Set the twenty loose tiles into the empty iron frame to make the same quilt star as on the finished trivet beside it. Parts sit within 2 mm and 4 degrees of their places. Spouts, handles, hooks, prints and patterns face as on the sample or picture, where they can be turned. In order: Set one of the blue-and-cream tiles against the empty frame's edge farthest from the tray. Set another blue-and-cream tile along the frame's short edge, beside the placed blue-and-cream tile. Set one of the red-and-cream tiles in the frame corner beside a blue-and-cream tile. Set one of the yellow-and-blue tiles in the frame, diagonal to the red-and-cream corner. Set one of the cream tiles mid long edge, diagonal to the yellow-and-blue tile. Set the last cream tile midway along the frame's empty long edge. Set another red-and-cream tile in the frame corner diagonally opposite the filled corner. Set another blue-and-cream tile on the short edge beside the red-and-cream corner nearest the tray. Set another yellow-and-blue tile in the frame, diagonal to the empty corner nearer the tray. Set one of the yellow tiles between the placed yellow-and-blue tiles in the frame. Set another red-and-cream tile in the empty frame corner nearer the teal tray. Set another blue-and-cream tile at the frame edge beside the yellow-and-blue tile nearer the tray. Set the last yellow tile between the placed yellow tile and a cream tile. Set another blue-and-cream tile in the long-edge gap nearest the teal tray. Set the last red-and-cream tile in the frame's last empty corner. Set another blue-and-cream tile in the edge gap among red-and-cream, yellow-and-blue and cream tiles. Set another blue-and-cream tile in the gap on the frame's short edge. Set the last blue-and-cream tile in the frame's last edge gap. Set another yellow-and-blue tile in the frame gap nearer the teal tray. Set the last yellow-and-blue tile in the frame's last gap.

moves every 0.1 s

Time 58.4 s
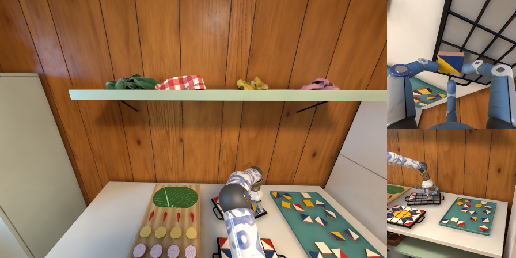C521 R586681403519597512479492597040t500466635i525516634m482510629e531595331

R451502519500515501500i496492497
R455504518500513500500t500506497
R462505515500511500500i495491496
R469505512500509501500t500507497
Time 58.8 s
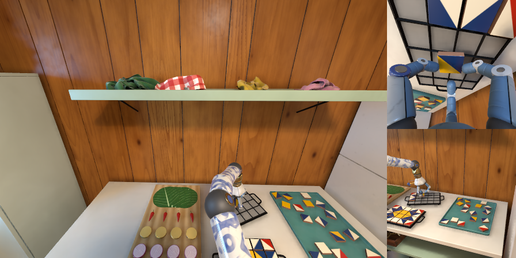C521 R567683411521597508499492600041t500466634i525516634m481510630e521603333

R479504509500507501500
R487504505500504501500
R494502502
R498501501
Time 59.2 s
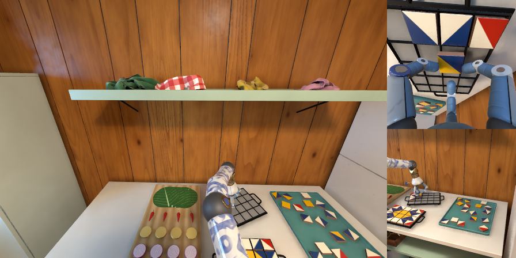C521 R560684413521598507506492599041t500466634i525516634m481510630e520606334

R500500501500500500500
R500500500
hold
hold
hold
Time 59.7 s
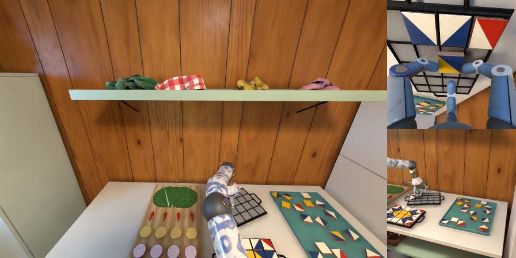C521 R560685413521597507506492599041t500466634i525516634m481510630e520607334

R500503500500501499500
R500506501500502498500
R499508502500502498500
R500508501499502498500
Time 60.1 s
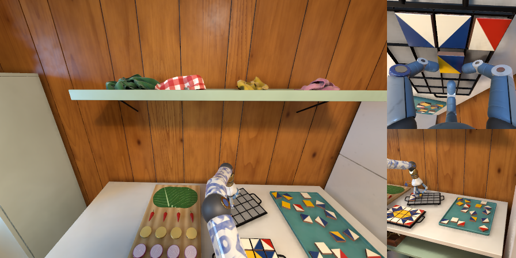C521 R560687414523597506508492599041t500466634i525516634m481510630e520609335

R500507500
R500504500500500500500
R500502500
hold
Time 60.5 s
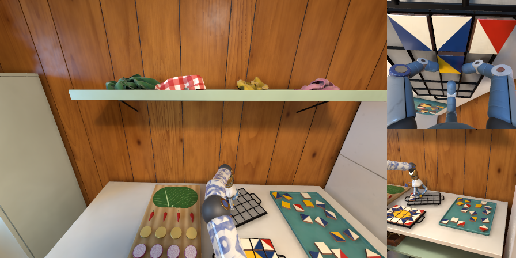C521 R560689414524597505509492599041t500466634i525516634m481510630e520611335

hold
hold
R500499499t500503499i497496498
R500498500t500501500i499500500
R500497500t500499500i501501500m499501500
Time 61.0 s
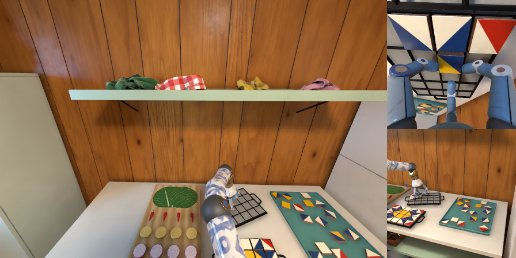C521 R560689414524597506509492599041t500466635i525516634m481510630e520610335

R500497500t500498502i502501500m498501500
R500496500t500496504i503501500m497501500
R500494500t500495507i508504506m489506508
R502491498t500496505i507503506m489507509
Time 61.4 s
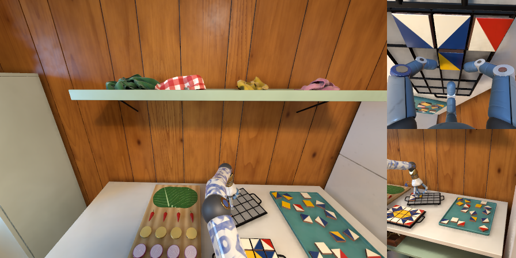C521 R560687414524597506509492599053t500461640i530519637m475514634e520610335

R505489496500501500500t500500501m491506508
R512488492500502500500t500500499i501500501m495503503e499492497
R520488488500502500500t500501499e500490497
R529491482500503500500
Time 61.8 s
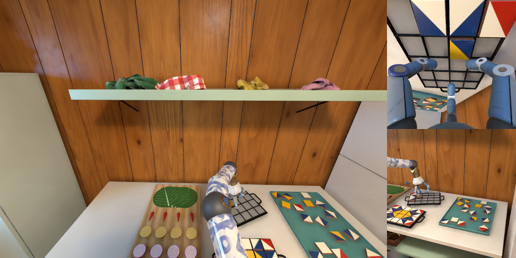C521 R567682410524597505511492599060t500461640i533520640m468518639e520605334

R537494477500504500500t500501499
R541496475500505500500
R542498474500505500500
R543500473500505500500
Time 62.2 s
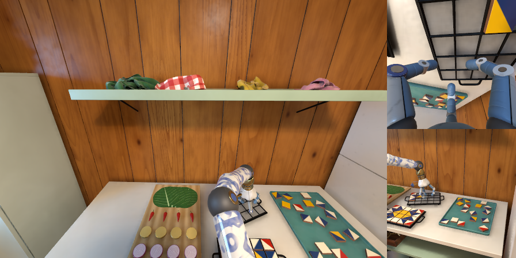C521 R585680399524597504519492598060t500462639i533520640m468518639e524598332

R543500473500505499500e514494501
R544500474499505499500
R543500474499505500500
R544499473500506500500
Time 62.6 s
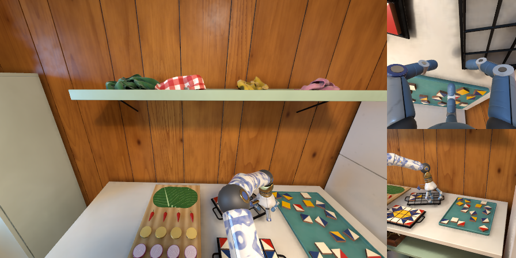C521 R604681387524597501526492596060t500462639i533520640m468518639e532595332

R543499473500505500500
R542500473500505500500e522499500
R543500473500505499500
R543500473500505499500
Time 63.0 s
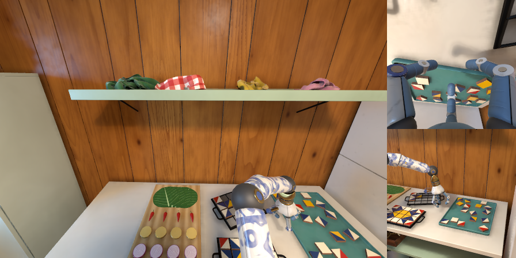C521 R623681375525597500533492594060t500462639i533520640m467518639e543594332

R543499473500505500500
R543500473500505500500
R543502474500505499500
R541504475500505499500e528509498
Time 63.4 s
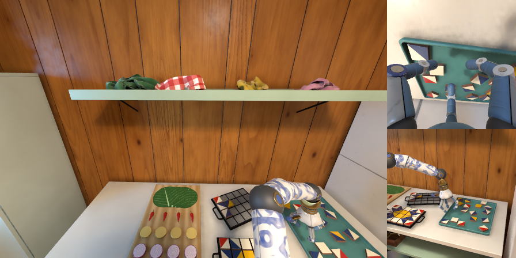C521 R642681363524597498541492591060t500462639i533520640m467518639e556594330

R538506476500505500500e528511498
R533508479500504500500
R527509483500503499500
R518509489500502499500
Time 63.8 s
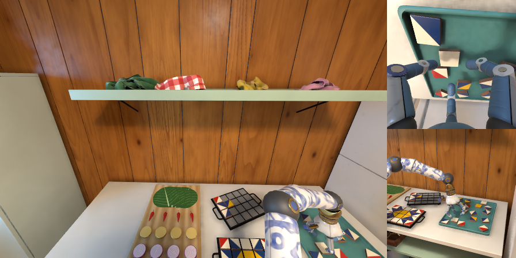C521 R655685355524597496546492589060t500462639i533520640m467518639e567599329

R511507493
R505504497
R501502499
hold
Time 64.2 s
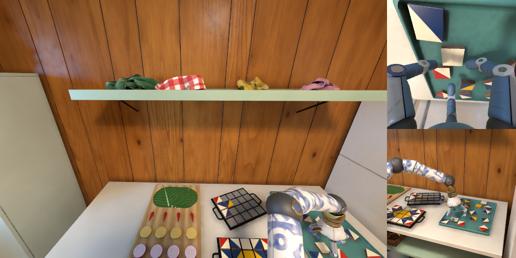C521 R658687354524597496546492588060t500462639i533520640m467518639e570600329

R500500500
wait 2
R500503501
R500506502500501499500
R500508501
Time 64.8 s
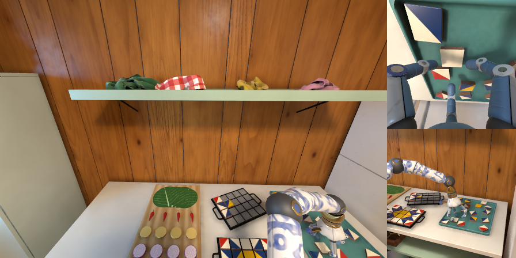C521 R658688354525597496547492588060t500462639i533520640m467518639e570601329

R499508500
R500506500
R500504501
hold
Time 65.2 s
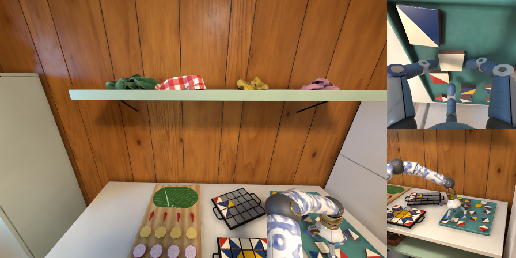C521 R657691354525597496547492588060t500462639i533520640m467518639e570603330

hold
hold
R500500500t500504496i496497494m504498494
R500501501t500505494
Ri496497494m504498495
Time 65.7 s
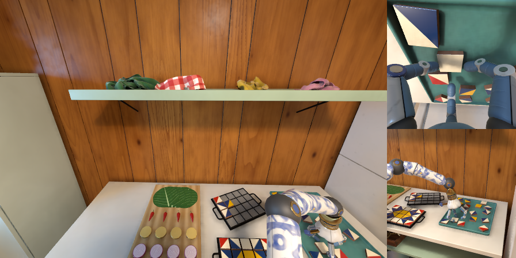C521 R657691355525597496547492588051t500466635i529517634m471516634e570603330

R500501500i496497498m504498498
Rt500501499i496498499
R500501500t500502499
Rt500501501i499499499
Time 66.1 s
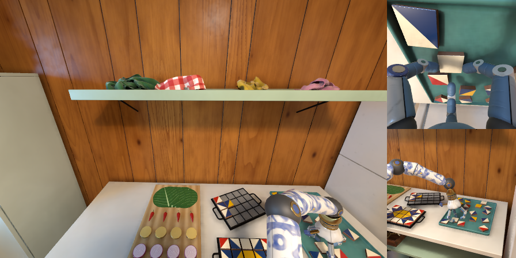C521 R658692355525597496547492588046t500467633i526516633m474515633e570603330

R500499500t500502502i496497498m504498498
R500496500t500504501i494495497m506496497
R499492500t500506499i493494496m507496496
R498488501500499499500
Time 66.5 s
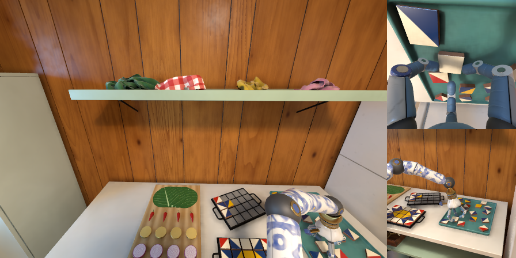C521 R657689355526597496547491588041t500466636i524516632m480511629e570602330

R497484503500498499500t500509495i493492497m504498499
R492482507500495500500t500509494i494492497
R486483511500491501500e488490500
R480486517500487500500e484489501
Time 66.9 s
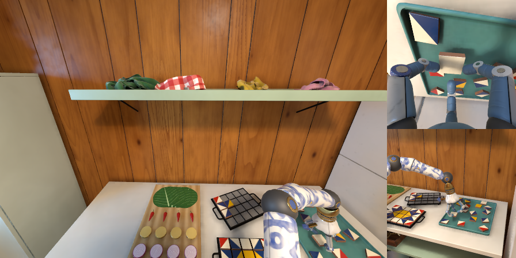C521 R653682359526597499537491592038t500467634i524518633m483510629e566598329

R475490522500485500500t500506496i495489496
R472495524500483500500t500506497m499500501
R471499525500482501500i496490497m499501501
R471500526500482501500t500506498
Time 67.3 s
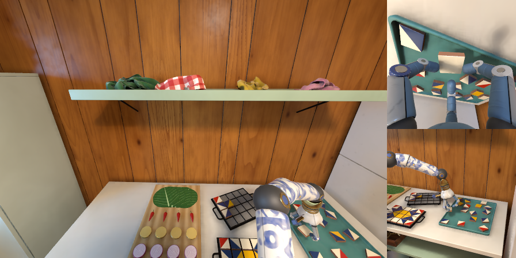C521 R640681370525597505512492599039t500467634i525517634m483510630e559593329

R470499526500482501500i496491497m499501501
R469499525500482500500t500505498
R470499526500482500500e486497501
R470500526500482501500m499500500
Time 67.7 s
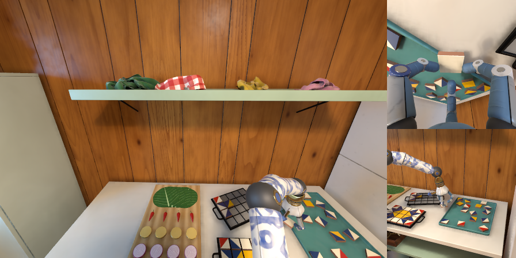C521 R627680381522597511484492598040t500466634i526516634m482511630e553590329

R470500525500482501500i496493497
R469499525501482501500
R469499524501482501500
R470500525500481500500
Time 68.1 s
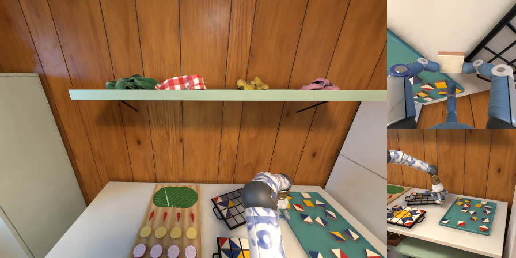C521 R613681392517597517458491590041t500466634i526516634m481511630e549589328

R470499525500481500500
R469499525500482501500i495492496
R470499524500482501500t500506497e493505503
R470500524500482500500
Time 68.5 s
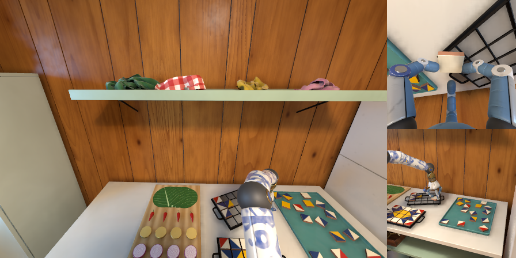C521 R599681403511597521434492575041t500466634i526516634m481511630e546590330

R469500524501482500500
R469500524501482501500
R469499524500482501500
R469499524500482500500
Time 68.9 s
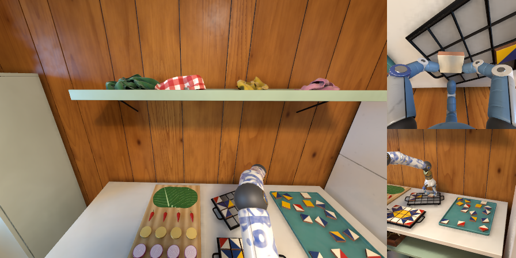C521 R585681414505597523416492554041t500466634i526516634m481511630e545594331

R469500523500482500500
R470500523500482501500
R470501523500482501500
R471502522500482500500
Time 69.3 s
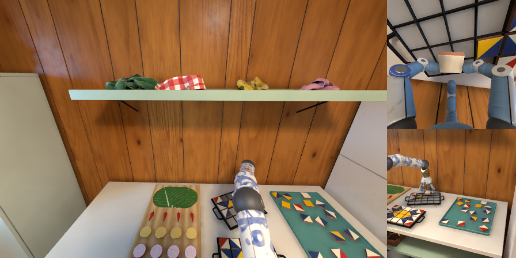C521 R571681424498597522405492529041t500466634i526516634m481511630e545601335

R472503521501483500500
R477504518501486501500
R482505514500489501500
R487505510500492501500
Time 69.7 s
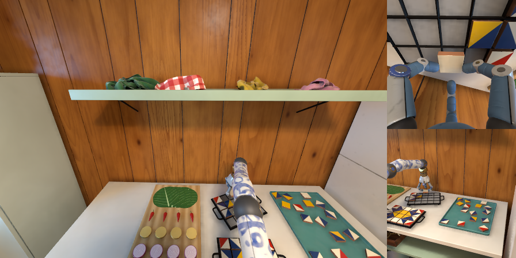C521 R561683431494598521401491509041t500466634i526516634m481511630e548614338

R492504506500495500500
R497502503
hold
hold
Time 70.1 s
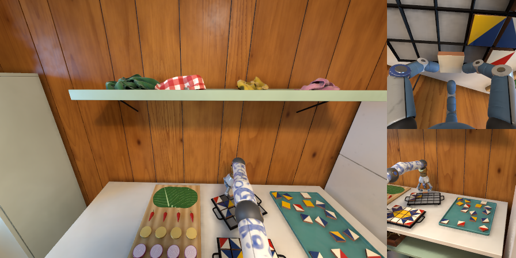C521 R560684432493598521401492507041t500466634i526516634m481511630e550621339

hold
hold
R495498500
R488495499
R477493499500501501500
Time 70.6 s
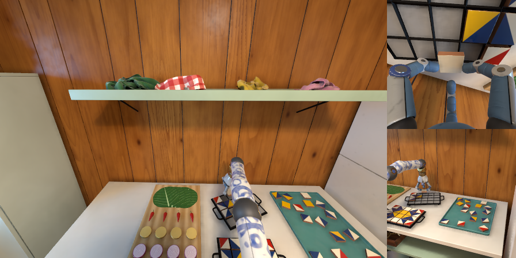C521 R556683432493597521401491507041t500466634i526516634m481511630e548618339

R468493499500502501500
R463495499
R465497499500501500500
R474499499
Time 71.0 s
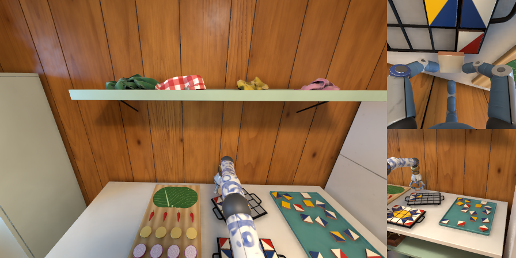C521 R541681432493597522401491509041t500466634i526516634m481511630e538612338

R483499499499501501500
R491499500
hold
hold
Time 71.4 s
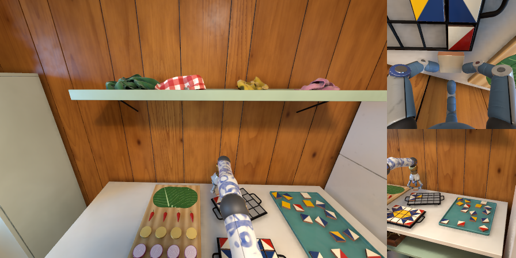C521 R538681432492597521401490510041t500466634i526516634m481511630e536612338

hold
hold
B500496500
B501484500
B502469500
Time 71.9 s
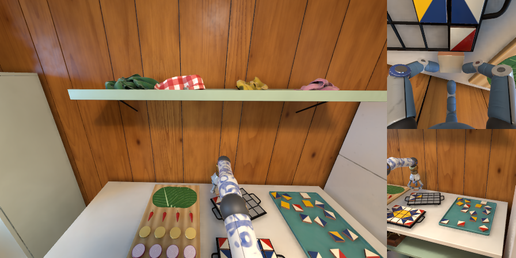C521 R538681432492597521401490510041t500466634i526516634m481511630e537612338

B502459500
B502457500
B502463501
R499500500 B501476501
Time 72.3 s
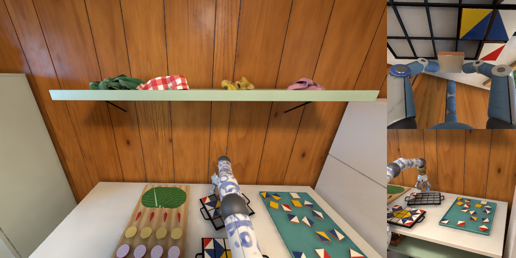C521 R538681432492597521401490510041t500466634i526516634m481511630e536612338

B500491500
hold
hold
hold
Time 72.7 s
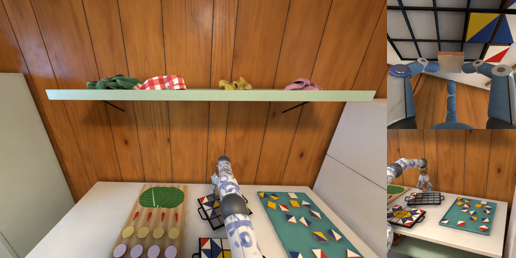C521 R538681432492597521401490510041t500466634i526516634m481511630e536612338

hold
hold
R501505500501500500500
R501511499502500500500
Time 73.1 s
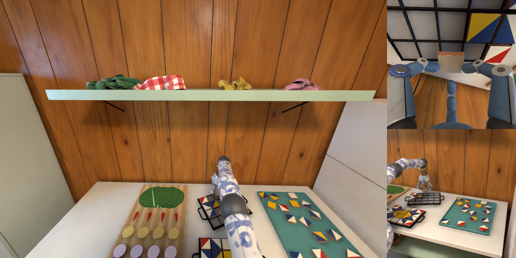C521 R538682432492597521401490509041t500466634i526516634m481511630e536612338

R501515499
R501516499501500500500
R501513499
R500507499
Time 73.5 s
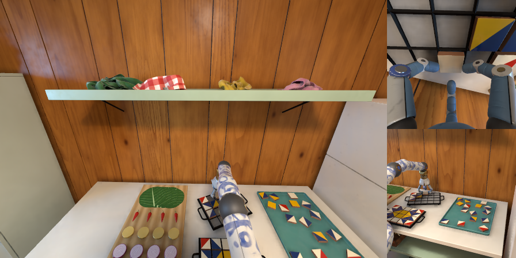C521 R539689431492597523401489509041t500466634i526516634m481511630e535611338

R500503500
R500502500
hold
Rt500507498i493490495m502499499
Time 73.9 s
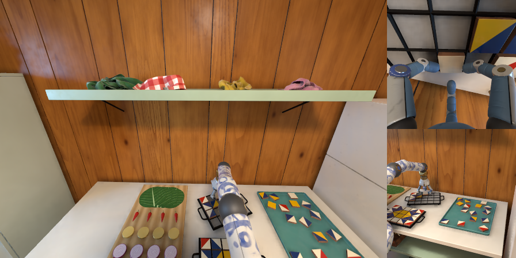C521 R538690431492597523401489509041t500467634i526516634m481511630e535612338

hold
hold
R500499500t500504499i496494498
R500498500t500500499i500500501m499501501
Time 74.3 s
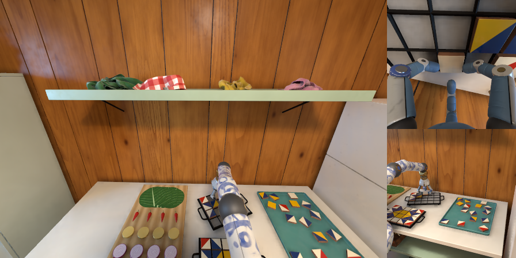C521 R538689431492597523401489509040t500467634i526516634m483510630e535612338

R500497500t500499500i501501502m498501501
R500497500t500498502i502501502m497502500
R500496500t500497504i504502504m494503500
R501494500t500495507i506503507m487507509
